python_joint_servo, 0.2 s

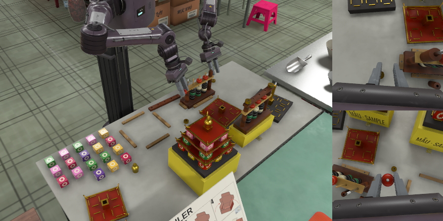R joints 96 60 -105 122 -66 -25 -33, 482 -217 989, 42 1 -91, 3 -100 0, 27. L joints 92 40 -119 111 -41 -30 -50, 508 104 910, 47 -17 -87, -35 -94 0, 26. Torso joints 792. Base. Camera 933 -1152 1812, -37 64 -67, 86 50 0
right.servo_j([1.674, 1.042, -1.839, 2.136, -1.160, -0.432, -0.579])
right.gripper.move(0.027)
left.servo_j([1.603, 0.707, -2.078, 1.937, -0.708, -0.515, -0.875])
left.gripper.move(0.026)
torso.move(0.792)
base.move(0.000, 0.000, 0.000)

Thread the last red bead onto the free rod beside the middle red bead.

right.servo_j([1.705, 0.785, -1.818, 2.033, -1.296, -0.415, -0.237])
right.gripper.move(0.000)
left.servo_j([1.604, 0.709, -2.078, 1.940, -0.708, -0.516, -0.875])
